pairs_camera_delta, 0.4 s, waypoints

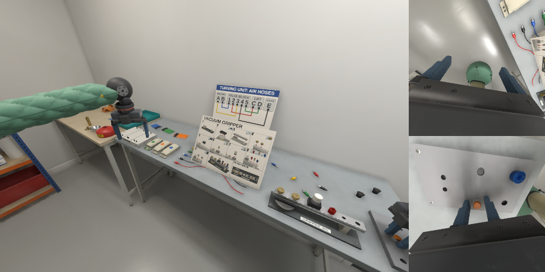R 660 352 468, 0 87 49, -22 48 -85, 32. L -328 -1 633, 0 87 49, 99 -8 14, 110. Base. Camera 571, 0 -87 -50

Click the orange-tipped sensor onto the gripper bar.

R: position x=+0 y=-4 z=-2 rotation rx=+0.2 ry=+0.0 rz=+0.0 grip=-32 | L: position x=+0 y=+0 z=+0 rotation rx=+0.1 ry=+0.0 rz=+0.0 | base forward=+0 left=+0 turn_left=+0.0
